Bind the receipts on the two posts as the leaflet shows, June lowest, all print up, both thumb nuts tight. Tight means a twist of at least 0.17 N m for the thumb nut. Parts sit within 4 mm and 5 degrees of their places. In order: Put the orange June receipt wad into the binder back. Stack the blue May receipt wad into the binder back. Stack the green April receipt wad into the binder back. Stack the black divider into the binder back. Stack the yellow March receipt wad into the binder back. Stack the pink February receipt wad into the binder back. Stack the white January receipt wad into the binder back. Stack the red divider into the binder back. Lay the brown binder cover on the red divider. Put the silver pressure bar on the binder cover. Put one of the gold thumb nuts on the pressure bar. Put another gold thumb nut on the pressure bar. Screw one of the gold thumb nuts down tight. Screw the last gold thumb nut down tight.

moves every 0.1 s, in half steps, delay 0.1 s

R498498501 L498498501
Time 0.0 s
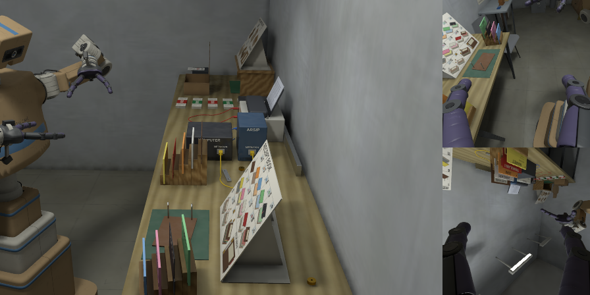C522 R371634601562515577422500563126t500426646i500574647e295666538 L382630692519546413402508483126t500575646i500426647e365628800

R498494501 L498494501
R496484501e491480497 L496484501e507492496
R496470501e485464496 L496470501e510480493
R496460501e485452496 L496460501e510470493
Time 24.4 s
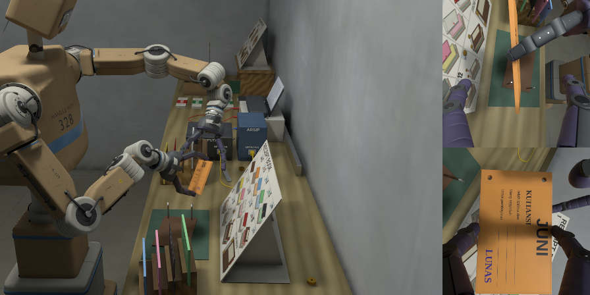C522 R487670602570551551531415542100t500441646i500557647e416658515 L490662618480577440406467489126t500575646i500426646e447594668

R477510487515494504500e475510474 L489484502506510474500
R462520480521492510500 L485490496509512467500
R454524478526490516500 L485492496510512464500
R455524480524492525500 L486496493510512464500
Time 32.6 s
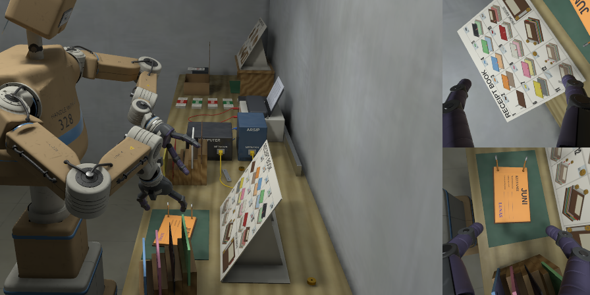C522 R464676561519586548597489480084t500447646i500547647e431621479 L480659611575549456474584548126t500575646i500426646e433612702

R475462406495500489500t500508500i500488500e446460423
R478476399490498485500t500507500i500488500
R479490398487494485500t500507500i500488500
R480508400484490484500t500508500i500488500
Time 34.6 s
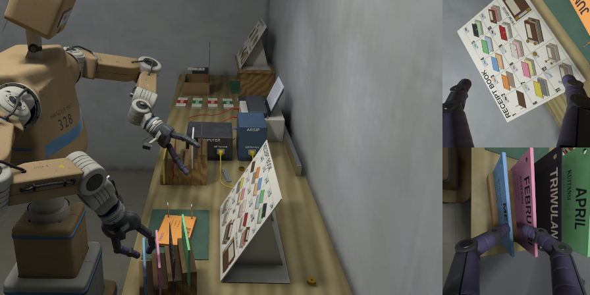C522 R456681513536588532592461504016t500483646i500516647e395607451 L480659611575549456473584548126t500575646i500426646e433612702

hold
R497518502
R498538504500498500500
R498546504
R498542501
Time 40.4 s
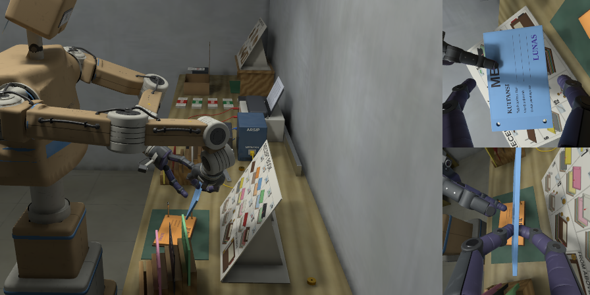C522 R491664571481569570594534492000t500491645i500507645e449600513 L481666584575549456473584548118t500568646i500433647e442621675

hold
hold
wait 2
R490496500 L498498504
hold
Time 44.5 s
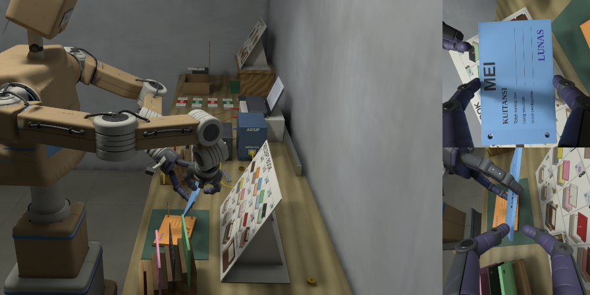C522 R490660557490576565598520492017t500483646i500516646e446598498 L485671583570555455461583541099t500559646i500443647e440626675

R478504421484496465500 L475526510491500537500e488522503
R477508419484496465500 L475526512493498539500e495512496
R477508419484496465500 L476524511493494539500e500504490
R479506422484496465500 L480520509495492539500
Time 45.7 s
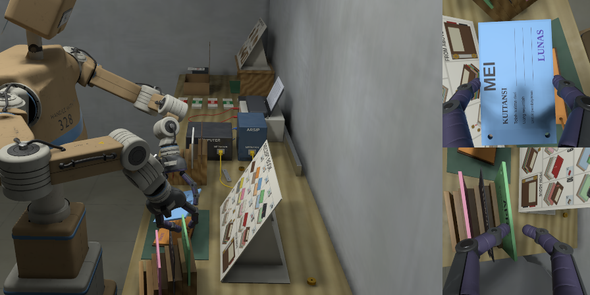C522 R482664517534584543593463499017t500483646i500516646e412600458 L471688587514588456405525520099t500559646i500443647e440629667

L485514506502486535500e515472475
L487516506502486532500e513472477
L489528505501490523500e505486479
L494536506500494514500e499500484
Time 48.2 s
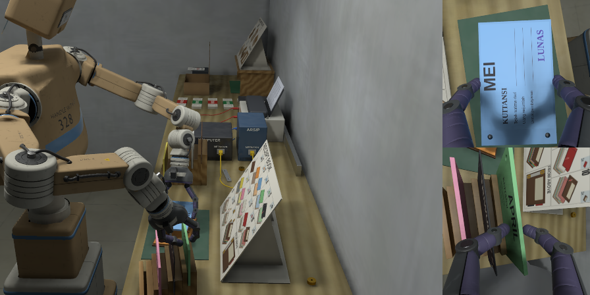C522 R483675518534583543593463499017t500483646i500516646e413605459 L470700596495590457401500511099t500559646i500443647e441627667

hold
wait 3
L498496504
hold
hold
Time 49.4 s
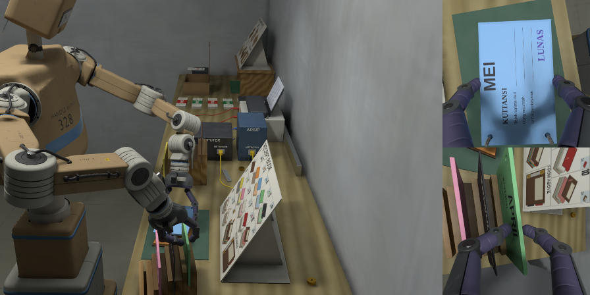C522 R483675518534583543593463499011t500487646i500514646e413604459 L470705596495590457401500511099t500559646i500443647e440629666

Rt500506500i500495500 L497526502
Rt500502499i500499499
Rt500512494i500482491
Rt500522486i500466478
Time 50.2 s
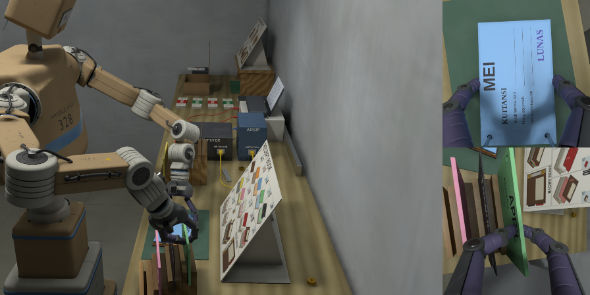C522 R483674518532584543593464500000t500494644i500510645e415604459 L470712596495590457401500511100t500559646i500442647e438632664

R504478502494486531500 L498454501501502497500t500505500i500496500
R503474505493484536500e578460568 L501446497503506486500t500510500i500491500
R501468504495484535500e578448575 L501450494504510473500t500507500i500493500
R502444506495490528500e562434569 L503456493506512467500
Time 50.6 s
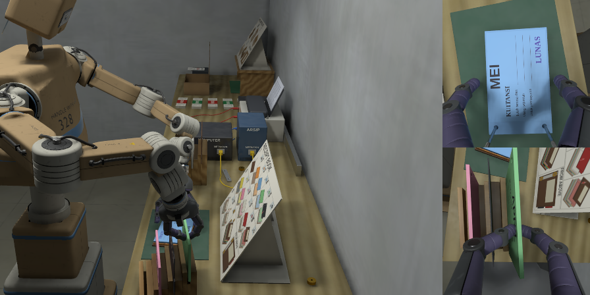C522 R483671518510590543598485510000t500493645i500509645e426599468 L470705595498591458401504512111t500565646i500437647e439630667

R503430508500500517500t500528481i500461472e535434549 L503464493506514467500e506486513
R506444515506514508500e508462516 L502470492506514467500e505488511
R508470526512528499500e489498491 L503468491505514465500
R512486535513534498500e487520477 L504470492507512464500
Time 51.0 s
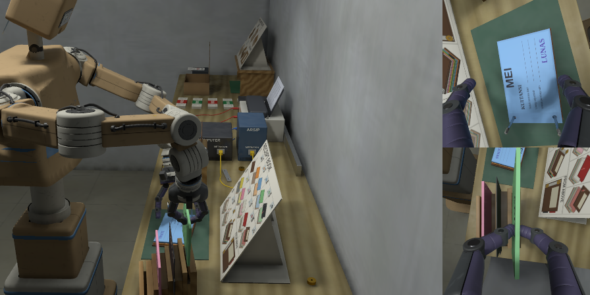C522 R485660519497590544599498510000t500493645i500508644e433588476 L472697594517591461406527522120t500569646i500432647e440627671

R517488546512536497500e489520488 L504468492505512465500
R528492570503530501500 L504468492505512465500
R538490592493520504500 L504464492505512465500
R537498608493508512500 L506464494504512466500
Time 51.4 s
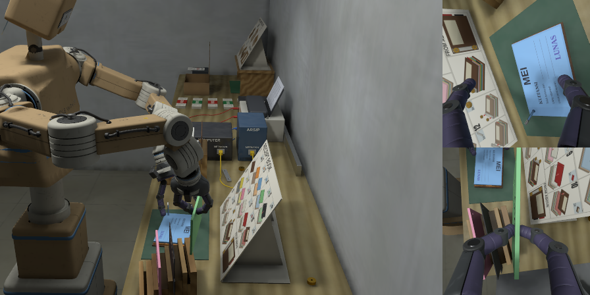C522 R491658532509587548599498484000t500493645i500508644e436590479 L474690591539584463421551533120t500569646i500432647e440626672

R525504609500500517500 L507464493503512464500
R507510596515498519500t500529480i500462473 L508460490504512463500
R492512578527500518500 L507456488504512463500
R484512562534500518500 L508452483504512463500e506484508
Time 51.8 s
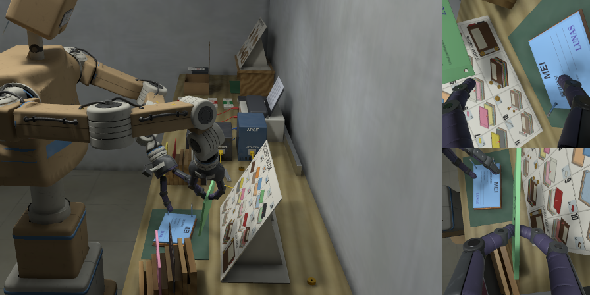C522 R495659551500587549598509483000t500493645i500508644e444591495 L476684590553575461437566540120t500569646i500432647e441626673

R482512556536500517500 L509452484503510464500e508476509
R481512554537502516500 L512448485501510463500e512464504
R481512551534502515500 L511450488501508466500e516456499
R485508542528502513500 L508456490501506473500
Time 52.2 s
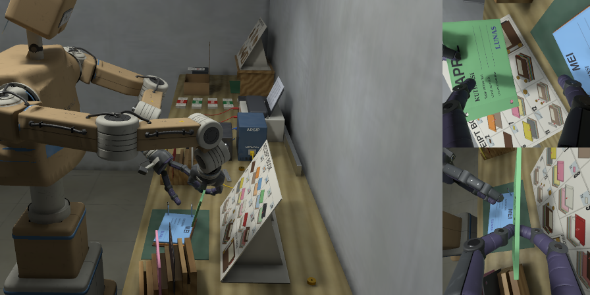C522 R492662564490572569596526488000t500493645i500508644e446600500 L479673586568560458460579546120t500569646i500432647e442621674

R486504533520500508500 L506466494501506480500
R491502518511500505500 L502480496499504488500
hold
L498496501
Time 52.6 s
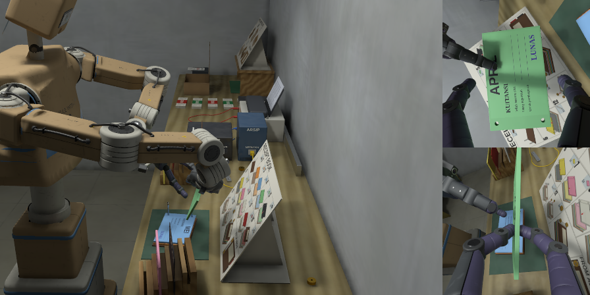C522 R491664571485560579594534492000t500493645i500508644e447606503 L481667584575549455474584548120t500569646i500432647e445613673

hold
hold
hold
R493496500
R491496501 L497498499
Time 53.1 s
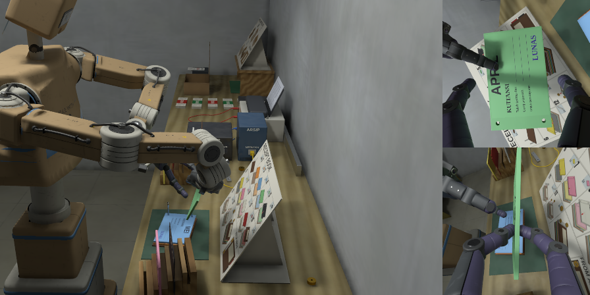C522 R491664571485559579594534492000t500493645i500508644e447606503 L481667584575549455474584548120t500569646i500432647e445613673

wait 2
Ri500462474 L498498501
hold
L502500499498498501500
L511502495496492505500
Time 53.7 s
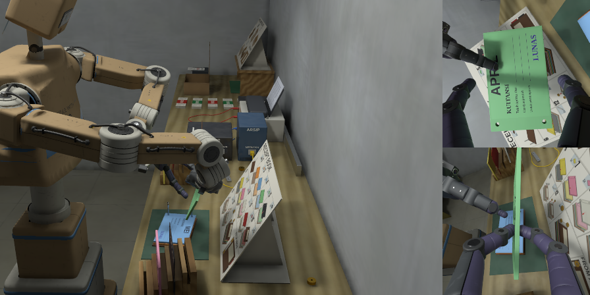C522 R490664571485559579594534492000t500493645i500508644e446606502 L481667584575549455474584548120t500569646i500432647e445613673

L523508494494490506500
L531512496496492505500
L526508499
hold
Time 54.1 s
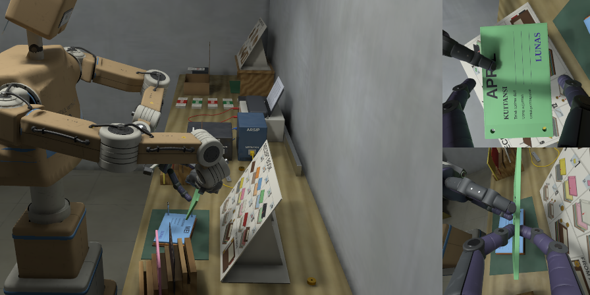C522 R490664571485559579594534492000t500493645i500508644e446606502 L486669583575551458468584544120t500569646i500432647e444617671

L501498502
hold
hold
Lt500488500i500511500
hold
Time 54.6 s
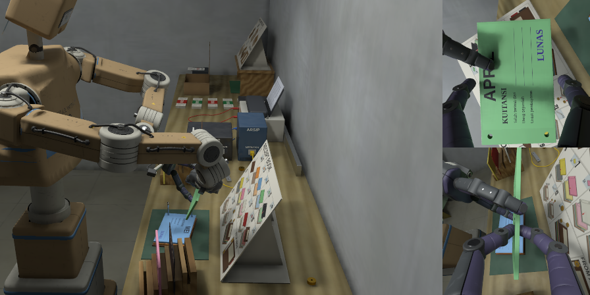C522 R490664571485559579594534492000t500493645i500508644e446606502 L487670583575551458468584543119t500569646i500432647e444617671

Lt500489499i500510499
Lt500503500i500499500
Lt500498502i500507502
Rt500530479i500463475 Lt500492503i500516503
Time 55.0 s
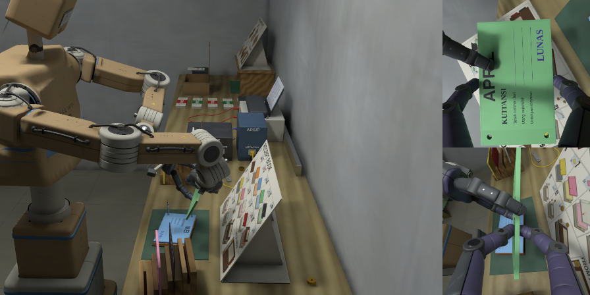C522 R490664571485559579594534492000t500493645i500508644e446606502 L487670583575551458468584544104t500561647i500440647e444617671

Rt500523486i500470483 Lt500485501i500523501
Rt500508496i500489496
Rt500499500i500501500 Lt500486500
Rt500497500i500503500
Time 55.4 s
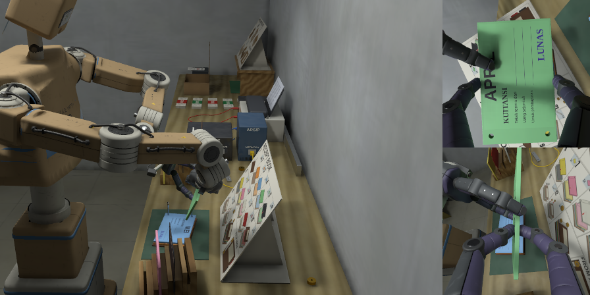C522 R490664571485559579594534492001t500491646i500509645e446606502 L487670583575551458468584543099t500559647i500443648e444617671

Rt500496500i500505500
Rt500493500i500507501
Rt500493500i500507501
Ri500504501
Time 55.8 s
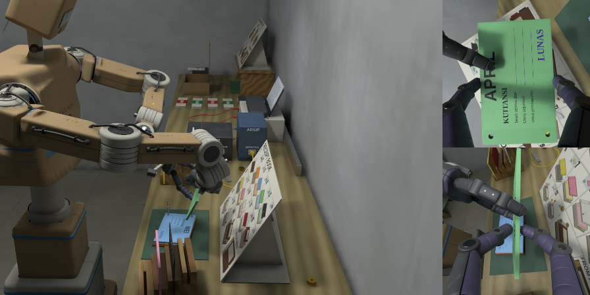C522 R490664571485559579594534492012t500485646i500514645e446606502 L487670583575551458468584544099t500559647i500443648e444617671

Rt500498500
R494496499i500500501
R495492496
R500480486
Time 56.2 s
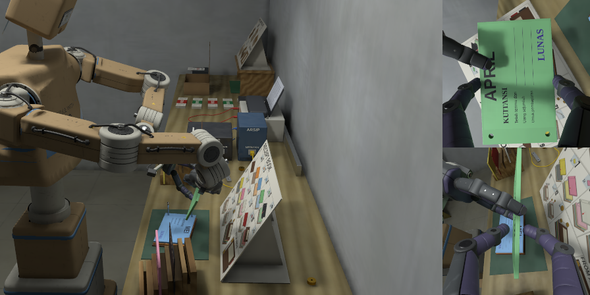C522 R490664571485559579594534492019t500482646i500517646e446606502 L487670583575551458468584544099t500559647i500443648e444617671

R501472470498500497500 L497498502498500501500
R490480446492500488500 L492502503497500507500
R473498429485500478500 L486510505497500517500
R464510418482500473500 L477516506494500526500e490522514
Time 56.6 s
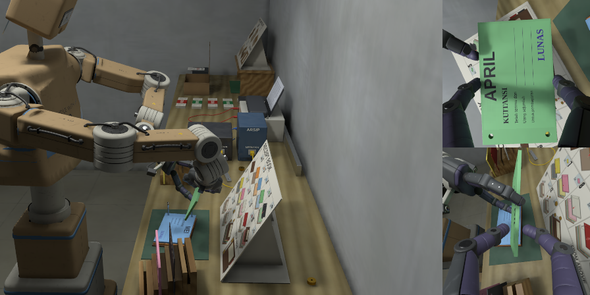C522 R490660562489563577595528490018t500482646i500517647e445603496 L487671583573553457465583543099t500559647i500443648e444617671

R461514418480500470500 L474522508492500534500e491518511
R460516423479498473500 L475524510491498537500e493514507
R460514423477498472500 L476526511493498539500
R462512426477498472500 L476524511495496539500
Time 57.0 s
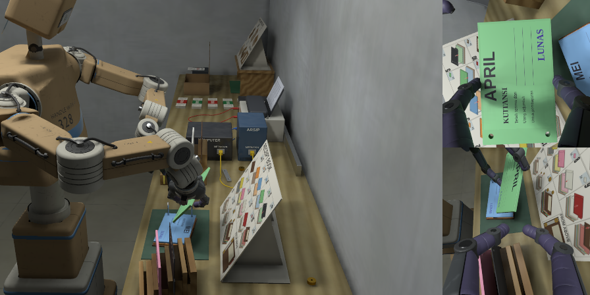C522 R482665542505576565599503488018t500482646i500517647e429604472 L481677585557568454442573537099t500559647i500443648e442622674

R466508429478496474500 L478520510495494539500
R471508433479494473500 L478518507497492538500
R473508436479494473500 L480518506497490538500
R477508438479494473500 L481518508497488538500
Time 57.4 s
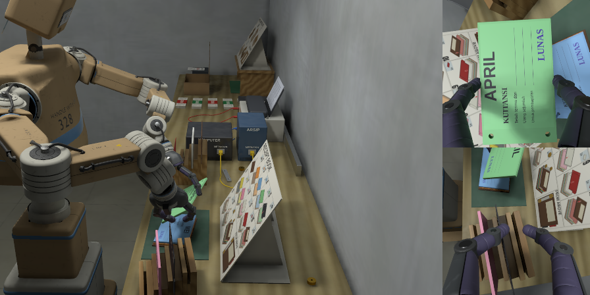C522 R476668527520583553598482492018t500482646i500517647e417603461 L476682586538580455422555532099t500559647i500443648e442623672

R480508441480494475500 L481518508499488537500
R484506455485494478500 L483516507499488537500
R487504470490496485500 L485514506497486536500
R493500486494498492500 L483514507499486537500
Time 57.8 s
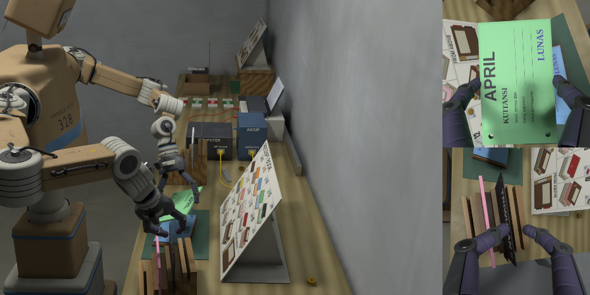C522 R473670517531584544594466498018t500482646i500517647e407602455 L472687587519588456408531523099t500559647i500443648e442623669

L486514507500486536500
L486516507500486536500
L485518506500486532500
L489528505498490523500
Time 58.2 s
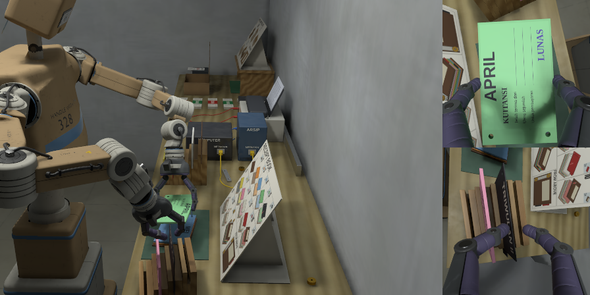C522 R473670516532584543594465499018t500482646i500517647e406602455 L470690588502590457401509514099t500559647i500443648e443623665

L493536504500494514500
L495526503
R498498501
hold
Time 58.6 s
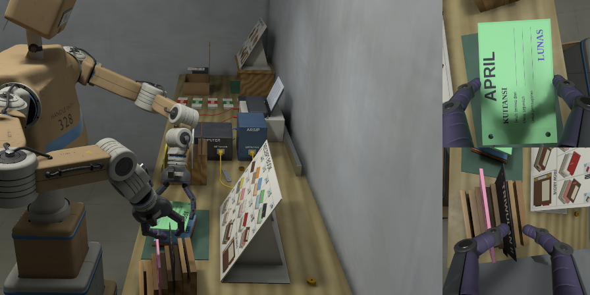C522 R473670516532584544594465499018t500482646i500517647e406602455 L468696588495590457401500510099t500559647i500443648e442625662

hold
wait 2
R499496503
hold
R499496503
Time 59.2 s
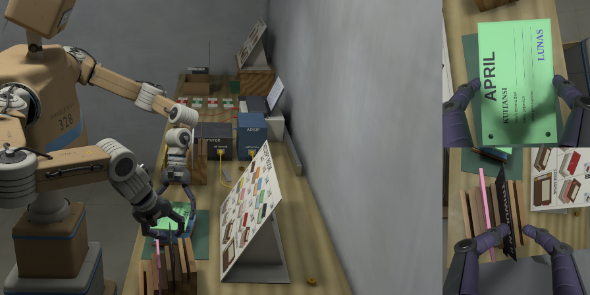C522 R473670516532584544594465499018t500482646i500517647e407602455 L468696588496590457401500510099t500559647i500443648e442625662

hold
hold
R498510501499500498500 L502498525500502500500e503492515
R498524501e508504504 L506500544e503492529
R499532503 L502500539500502500500
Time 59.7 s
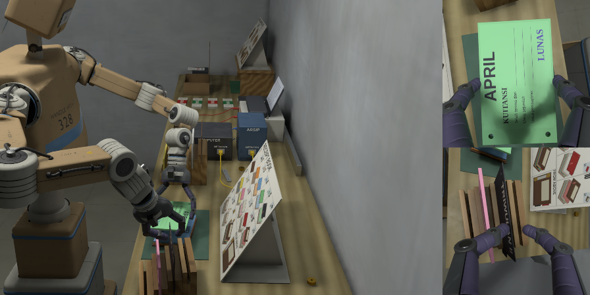C522 R474671516532584543594465499018t500482646i500517647e407603455 L469696590496590458401500511099t500559647i500443648e442624664

R501534502 L500502524
R497532499 L500504510
R496526501 L498506504
R497512502 L497506502
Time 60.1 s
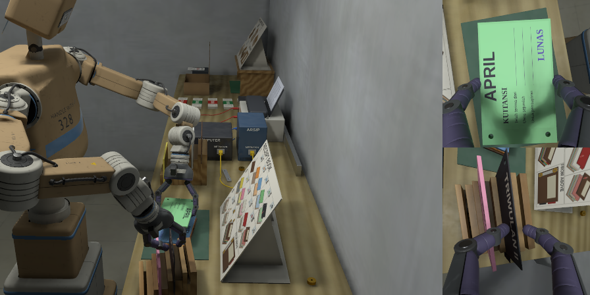C522 R474678516532584543594465499018t500482646i500517647e407605456 L470697596495590458401500511099t500559647i500443648e442624668

R498502504497500499500 L497508502
L497510502
L498510501
L498504501
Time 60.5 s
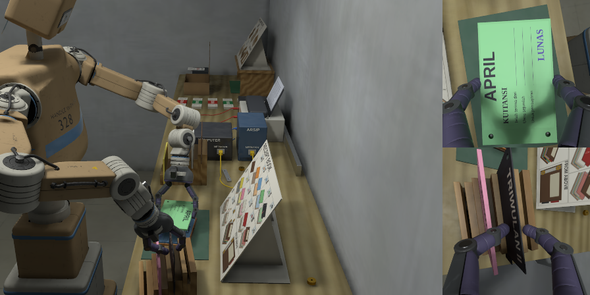C522 R474680516532585542594465499018t500482646i500517647e408606456 L470700596495590458401500511099t500559647i500443648e441625667

hold
hold
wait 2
R498496501t500504500i500495500 L497516502
L497536502
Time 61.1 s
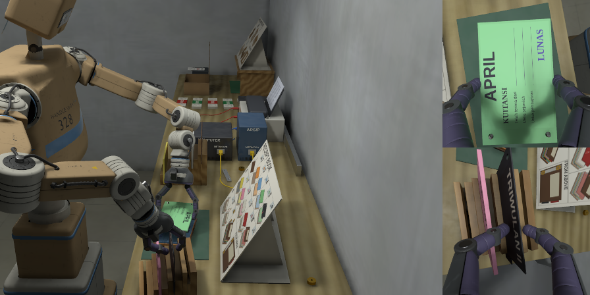C522 R474680516532585542594465499018t500482646i500517647e408606456 L470701596495590458401500511099t500559647i500443648e441626667

Rt500504500i500495500 L497544502
Rt500504500i500495500 L498538501
Rt500504500i500495500 L498522501
Rt500504500i500495500
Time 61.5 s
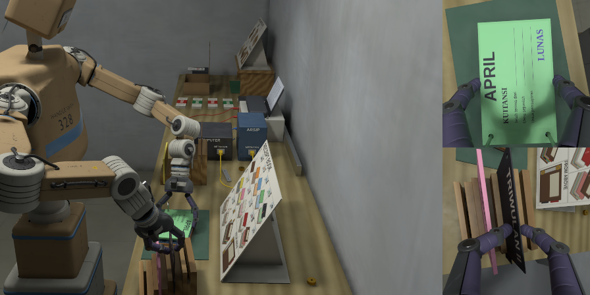C522 R474680516532585542594465499008t500487646i500512647e408606456 L470709595495590458401500512099t500559647i500443648e440629664

Rt500504500i500495500
Rt500504500i500495500
Rt500504498i500492496 Lt500489501i500515501
R499492503500496507500t500516491i500475485 Lt500496501i500505501
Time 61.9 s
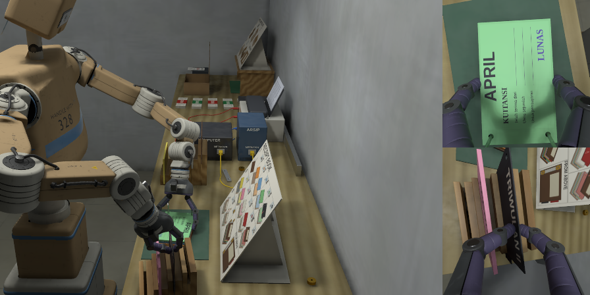C522 R474680516532585542594465499000t500491646i500508648e408606456 L470710595495590458401500511099t500559647i500443648e439630664

R499486503498494516500t500526483i500462471 L497496502t500501500i500499500
R504482502495490525500t500529480i500460467 L497476502t500503500i500497500
R504478502494486531500t500528482i500460468 L498456501501502497500t500505500i500495500
R504474502494484533500 L501448497503506486500t500509500i500491500
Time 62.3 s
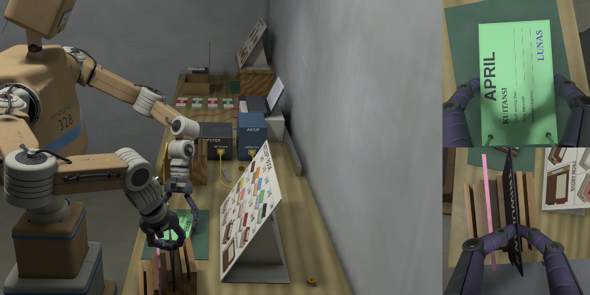C522 R474678516518589543597477505000t500493644i500505645e414604459 L470707596496591458401501511104t500561647i500440648e440630665

R502470503494484533500e579468560 L501450494504510473500t500507499i500493499
R502450506494488531500e570444561 L503458493506512467500t500503499
R504432509495496525500e555432557 L503466493506514467500
R516436520497508524500e554438565 L502470492506514467500
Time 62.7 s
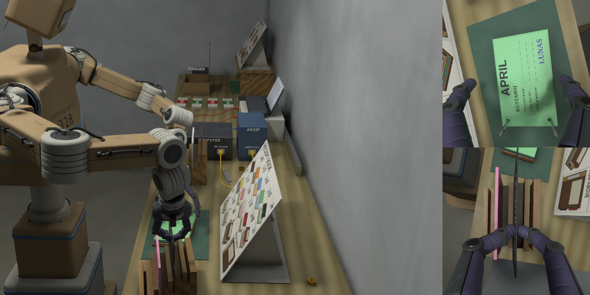C522 R475668517493591540599501515000t500493644i500505645e430594471 L471698594512591461404521520119t500568646i500433647e441626670

R529446536496518527500e562446588 L503470491505512465500
R535456544496524529500e565456610 L504470492505512465500
R536460546499526530500e562466627 L504468492505512465500e505486504
R536464546501526526500e549478633 L502468492506512467500
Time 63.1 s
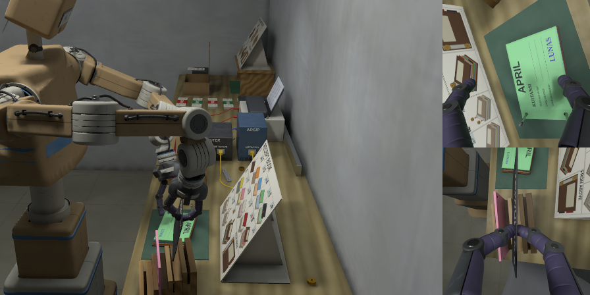C522 R481660523481589541598520502000t500493644i500505645e439585485 L473692592529588463414541529119t500568646i500433647e441625671

R539462546502528521500e536490618 L503466491505512465500
R535468544505532514500e518502570 L505466489504512463500
R531476542510534508500e505508518 L507464488503512464500
R525492536515534497500e493516461 L505462487503512464500
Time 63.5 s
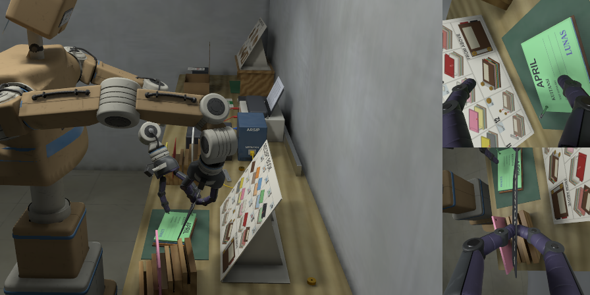C522 R490653533478585548592534482000t500493644i500505645e447582506 L475686590548579462430560538119t500568646i500433647e442623672

R518502534517532489500e481528419 L508460487503512464500
R512508540520528484500e473548403 L510456486504512463500
R507512553525520480500e471568414 L510454486503510464500
R499518573528508484500e483574454 L510452486503510464500
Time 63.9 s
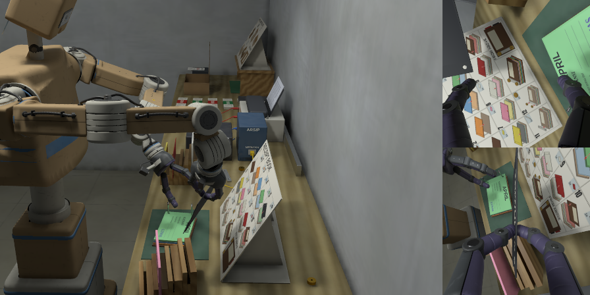C522 R495654541495579561589531467000t500493644i500505645e443587493 L478677587563566459451575545119t500568646i500433647e442621673

R490526592529494490500e502568499 L509454489501508466500
R482532602528482498500e516554542 L509460492500506471500
R477532598524476500500e524540564 L506468494501504480500
R479526579520478501500e522528565 L502480496500504490500e504480495
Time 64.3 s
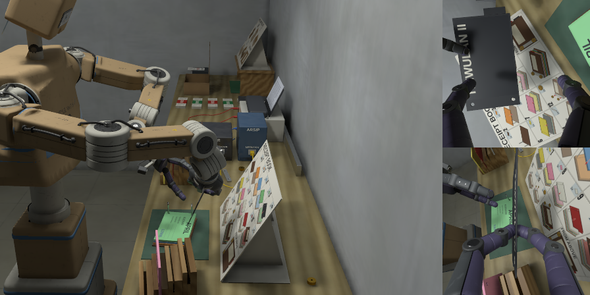C522 R492661563492565576593533482000t500493644i500505645e444602494 L481668584574550456472583548119t500568646i500433647e445612671

R480518557514484500500 L499490498499502496500e502492499
R489508529507492500500
hold
hold
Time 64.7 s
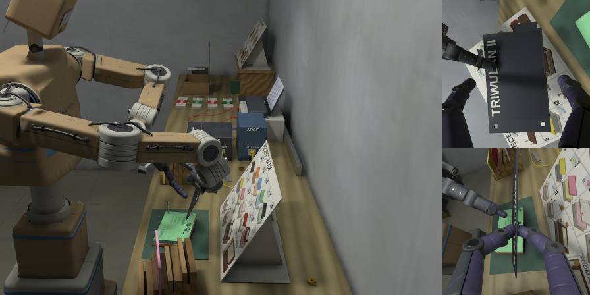C522 R490664571485560579594534492000t500493644i500505645e446605501 L481667584575549455474584548119t500568646i500433647e445612671

hold
hold
hold
R494498502
hold
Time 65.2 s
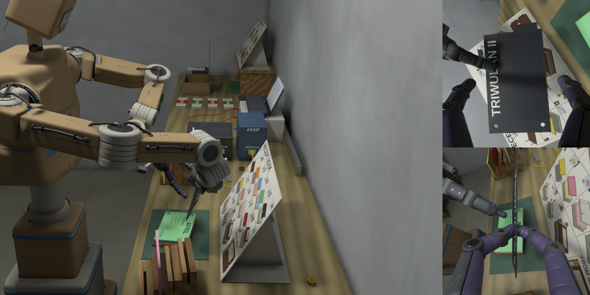C522 R490664571485560579594534492000t500493644i500505645e446605501 L481667584575549455474584548119t500568646i500433647e445612671

hold
hold
L507500496498494504500
L517504493497490507500
L525510495498490508500
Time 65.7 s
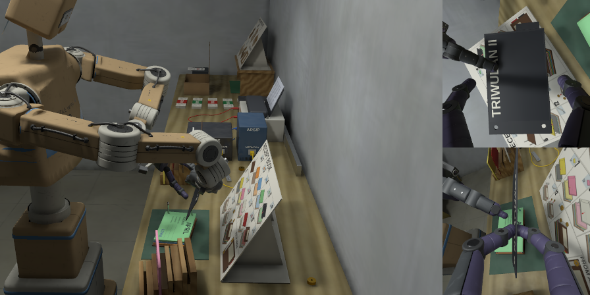C522 R490664571485560579594534492000t500493644i500505645e446605501 L483668583575550458470583546119t500568646i500433647e445615670

L529510497499494506500
R494496502i500461470 L521506498
hold
hold
